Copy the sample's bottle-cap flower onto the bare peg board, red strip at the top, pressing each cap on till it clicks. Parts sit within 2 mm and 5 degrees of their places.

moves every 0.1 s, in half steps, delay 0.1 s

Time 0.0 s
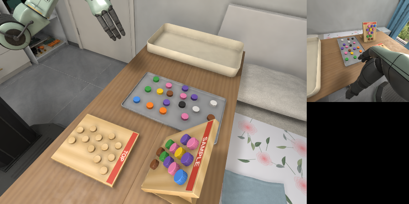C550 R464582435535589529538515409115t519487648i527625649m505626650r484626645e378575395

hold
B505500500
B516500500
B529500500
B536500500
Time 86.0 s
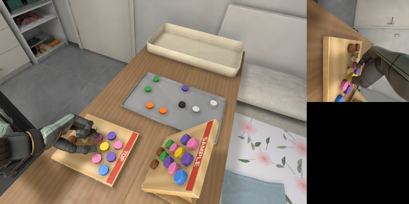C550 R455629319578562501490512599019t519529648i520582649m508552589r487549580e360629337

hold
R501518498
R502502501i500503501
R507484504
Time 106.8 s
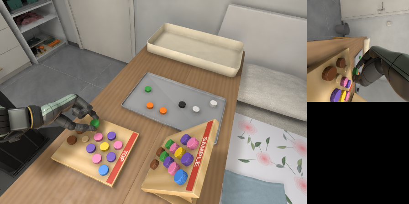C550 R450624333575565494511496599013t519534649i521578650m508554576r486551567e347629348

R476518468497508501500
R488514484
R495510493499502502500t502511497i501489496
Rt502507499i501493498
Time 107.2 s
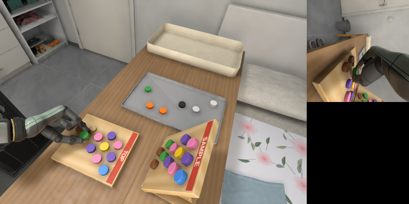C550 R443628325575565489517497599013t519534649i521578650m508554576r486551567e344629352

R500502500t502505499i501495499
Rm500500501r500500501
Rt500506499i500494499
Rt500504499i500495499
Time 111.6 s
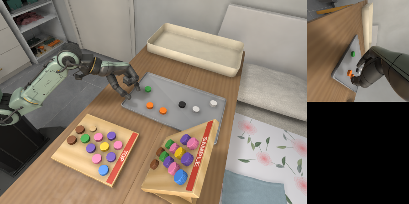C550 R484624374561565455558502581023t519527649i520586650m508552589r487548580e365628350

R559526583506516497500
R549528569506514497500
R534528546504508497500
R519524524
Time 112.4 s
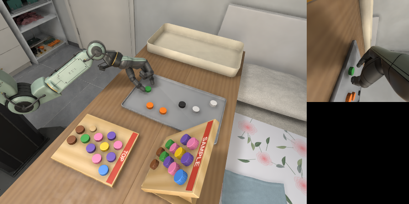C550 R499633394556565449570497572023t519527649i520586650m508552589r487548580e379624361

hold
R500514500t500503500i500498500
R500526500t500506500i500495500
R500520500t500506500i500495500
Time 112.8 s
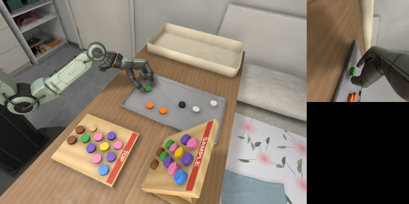C550 R499635394556565449570497572021t520528649i520585650m508552589r487548580e378624360

Rt500505500i501494500
Rt500505500i501494500
Rt500502499i500498499
Rt501507498i501493498m500500498r500501498
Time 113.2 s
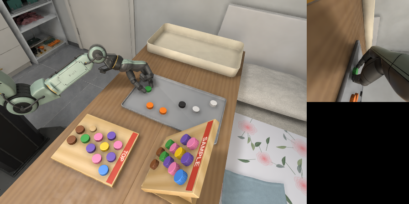C550 R499637394556565449569497572014t519533649i521580651m508552589r487548580e378625360

Rt501512497i501488497m500500496r500500496
R498498499t501514497i502487497
R496486495500502500500t501514496m500500496r500500496
R492474491500506500500t501514496i502487496m500500496r500500497
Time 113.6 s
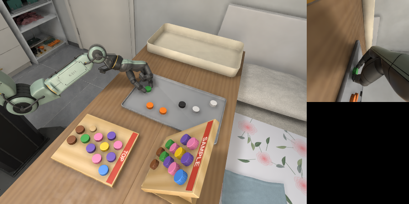C550 R499636394556565449570497572012t519534649i521578650m508552585r487548576e378625360

R480462475500514500500m500500496r500500497
R466458458500524500500m500500496r500501497
R454464447500530500500
R449472439500534500500i502487497m500500496r500501497
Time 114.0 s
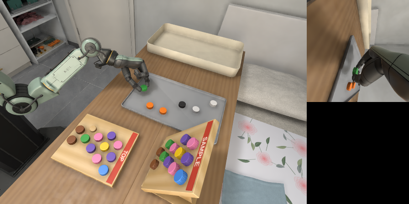C550 R493628387549565442578497562012t519535648i521578650m508552580r487549572e377625360

R449480437499536502500
R450484438497536501500m500501498r500501497
R450488438498538499500
R449492437499538502500m500502499r500502498
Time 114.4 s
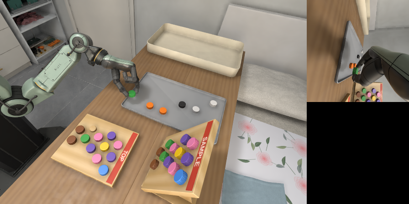C550 R482624375535566433590496543012t519535648i521579650m508553577r486550569e373626358

R449494437499536502500
R449496435497536501500
R449500435497538501500
R449502435499538502500
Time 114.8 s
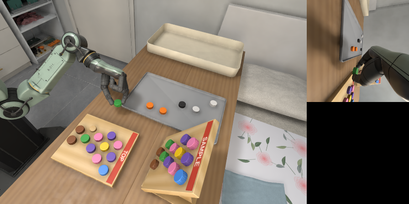C550 R468623358513566426599496514013t519535648i521579650m508554576r486552567e369627356

R449504435499536502500
R449508435497536501500
R452514439497534501500
R457516446499530502500
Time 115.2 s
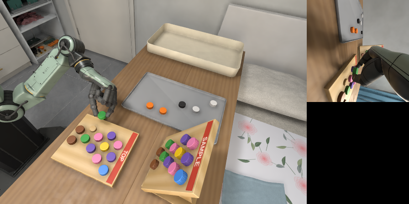C550 R456624344492566425599496487013t519535648i521579650m508554576r486552567e366628353

R470518460499522502500
R483516477497514501500
R492512489
R496510495500502500500
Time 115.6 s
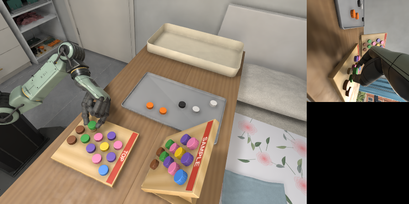C550 R450627337482565426596497473013t519535648i521579650m508554576r486552567e363629351

hold
R500502500t503513497i502486496
hold
hold
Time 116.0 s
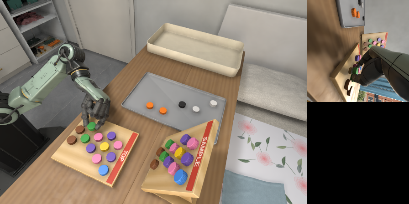C550 R450629336481565426596497473013t520535648i521579650m508554576r486552567e362629350

R500508500t501510498i501490498
R498514499t500504499i500497499
R498516499t499500500i500501500
R500516500
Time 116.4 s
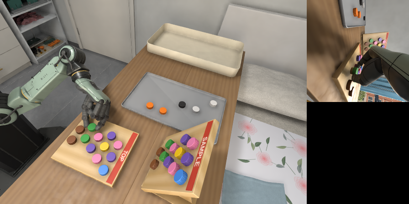C550 R450631336481565426596497473014t520534649i520580650m508554576r486552567e361629350

Rt500499500i500501500
R500502500t500499500
Rt500497500i500503500
R500496500t500497500
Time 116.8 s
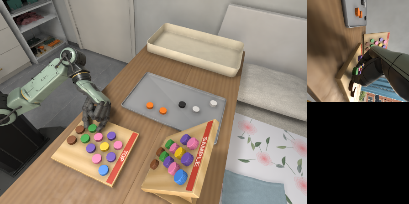C550 R450632336481565426596497473016t520533649i520581650m508554576r486552567e361629350

R502486501502500508500
R500476500505500516500t500497500i500499500
R485476506505500519500i500499500m500499503r500499503
R470482513505500519500i499500500m500499507r500498506
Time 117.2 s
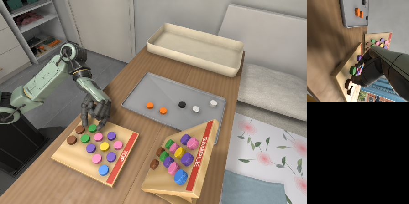C550 R449629337476565428596505473020t520530649i520583650m508554576r486552567e364628351

R470492513t500499500m500500507r500499506
R480504507502502505500m500499505r500499507
R492518502501502503500m500500503r500499506
R500528500m500500503r500498505
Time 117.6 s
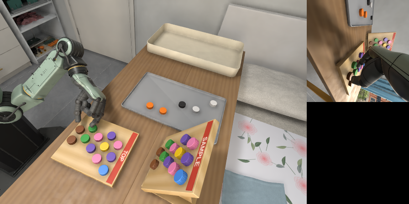C550 R443628339471565429595512473020t520529649i520583650m508553584r487550576e365628352

R499524502i500501500
Rm499500503
hold
Ri500502501m500500502
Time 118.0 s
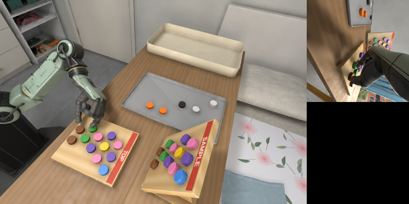C550 R444629339473564428596509472020t520529649i520583649m508553587r487548579e364628352

R500518500t500497500i500505501m500500502
R500504500t500494500i500509501
R501486498t500491500i500514501
R501462494t500490500i500518500
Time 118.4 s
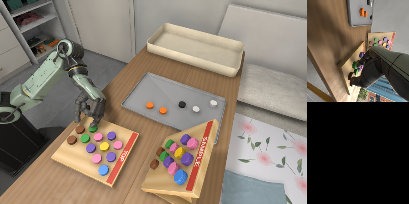C550 R443629339472564429595511472026t520524649i520587650m508553589r487548579e364628352

R498444492i500509499
R494442485500500500500i500500499
R496460486i500496500
R499486493
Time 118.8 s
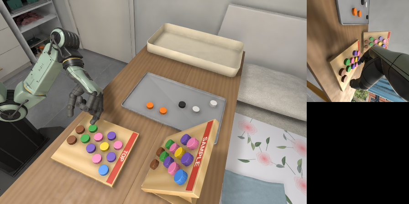C550 R443617337472565429596511473040t520516649i520598649m508553589r487548579e369627354

hold
R500500500
hold
R501496503498496499500t500498500i500502500
R504474518490486497500t500495500i500506500
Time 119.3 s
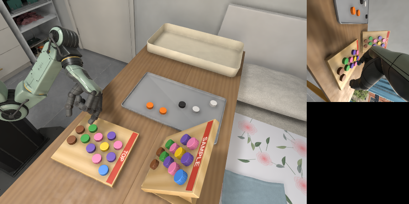C550 R443617336472565429595512473040t520516649i520596650m508553589r487548579e370627354

R506452533483478497500t500492500i500509500
R510444540480472495500t500493500
R510446535480474495500
R504468521488484498500
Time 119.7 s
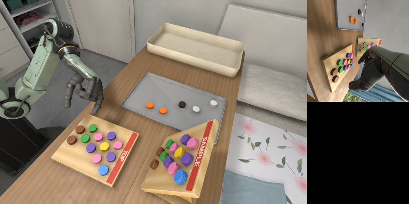C550 R445607342485557419599507487051t520509649i520605650m508553589r487548579e370627357

R502490505
hold
hold
hold
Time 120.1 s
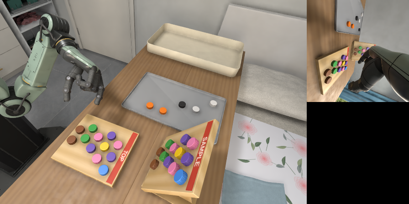C550 R446603344492553415600505494053t520507649i520605650m508553589r487548579e370627358

hold
hold
hold
hold
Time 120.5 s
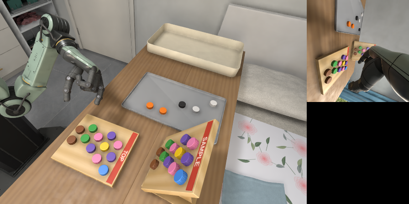C550 R446603344492553415600505493053t520507649i520605650m508553589r487548579e370627358

hold
hold
hold
hold
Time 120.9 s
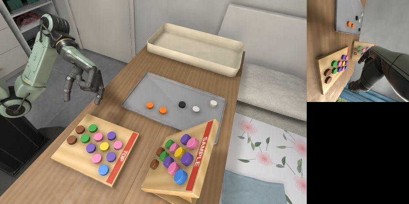C550 R446603344492553415600505493053t520507649i520605650m508553589r487548579e370627358

done
